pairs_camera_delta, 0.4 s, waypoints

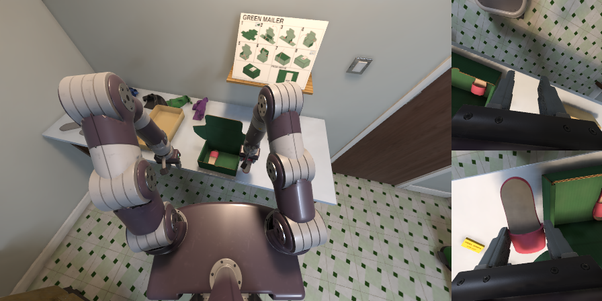R 122 50 837, 4 41 91, -97 -19 12, 57. L -250 78 735, 1 53 85, -100 0 1, 40. Base. Head 0 57. Camera 1654, 0 -54 -84

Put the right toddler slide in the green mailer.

R: position x=-108 y=-39 z=+25 rotation rx=-0.3 ry=+0.5 rz=+1.7 grip=-13 | L: position x=+0 y=+0 z=+1 rotation rx=+0.0 ry=+0.1 rz=+0.0 | base forward=+0 left=+0 turn_left=+0.0 | head pan=+0.2 tilt=+0.0
